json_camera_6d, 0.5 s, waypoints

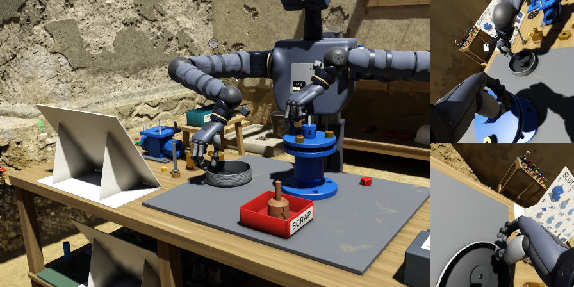R -21 65 1446, 5 96 27, -83 19 -52, 22, tips 15 29 124, 24 65 125, 6 65 125, -10 40 66, -22 39 60. L 252 -48 1382, 5 96 28, 99 -9 14, 15, tips 17 -32 124, 24 -62 126, 6 -61 125, -10 -40 61, -21 -40 55. Camera 536, -5 -96 -27
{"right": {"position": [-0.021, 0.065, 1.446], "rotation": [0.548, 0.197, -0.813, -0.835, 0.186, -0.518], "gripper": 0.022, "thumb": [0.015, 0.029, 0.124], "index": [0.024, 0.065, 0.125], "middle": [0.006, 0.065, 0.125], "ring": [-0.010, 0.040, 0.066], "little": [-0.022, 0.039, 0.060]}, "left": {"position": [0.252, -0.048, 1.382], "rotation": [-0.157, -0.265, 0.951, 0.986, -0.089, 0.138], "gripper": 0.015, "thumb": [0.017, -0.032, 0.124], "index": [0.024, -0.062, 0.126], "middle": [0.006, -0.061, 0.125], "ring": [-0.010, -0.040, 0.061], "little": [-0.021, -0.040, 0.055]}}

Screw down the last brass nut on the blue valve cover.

{"right": {"position": [-0.022, 0.066, 1.446], "rotation": [0.548, 0.197, -0.813, -0.835, 0.186, -0.517], "gripper": 0.022, "thumb": [0.015, 0.028, 0.124], "index": [0.024, 0.065, 0.126], "middle": [0.006, 0.066, 0.125], "ring": [-0.010, 0.040, 0.065], "little": [-0.021, 0.039, 0.060]}, "left": {"position": [0.251, -0.049, 1.382], "rotation": [0.529, -0.258, 0.809, 0.848, 0.116, -0.517], "gripper": 0.001, "thumb": [0.013, -0.043, 0.121], "index": [0.022, -0.055, 0.123], "middle": [0.006, -0.057, 0.123], "ring": [-0.010, -0.041, 0.057], "little": [-0.021, -0.041, 0.052]}}
